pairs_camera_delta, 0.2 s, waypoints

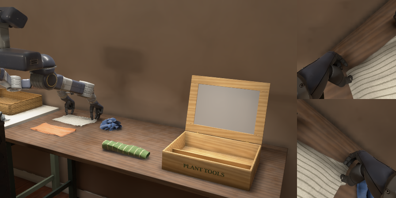R -386 134 2205, -9 99 13, 45 -8 89, 33, tips 15 23 124, 24 71 125, 6 71 125, -10 40 66, -21 39 60. L -592 103 2306, -9 99 13, -45 7 -89, 20, tips 15 -22 124, 16 -71 125, 6 -44 74, -10 -40 66, -21 -39 59. Base. Camera 1538, 2 -97 -25

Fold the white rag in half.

R: position x=+0 y=+0 z=+0 grip=+1 thumb thumb_x=+0 thumb_y=+0 thumb_z=+0 index index_x=+0 index_y=+0 index_z=+0 middle middle_x=+0 middle_y=+0 middle_z=+0 ring ring_x=+0 ring_y=+0 ring_z=+0 little little_x=-1 little_y=+0 little_z=+0 | L: position x=+0 y=+0 z=-1 thumb thumb_x=+0 thumb_y=+0 thumb_z=+0 index index_x=+0 index_y=+0 index_z=+0 middle middle_x=+0 middle_y=-1 middle_z=+0 ring ring_x=+0 ring_y=+0 ring_z=+0 little little_x=+0 little_y=+0 little_z=+0
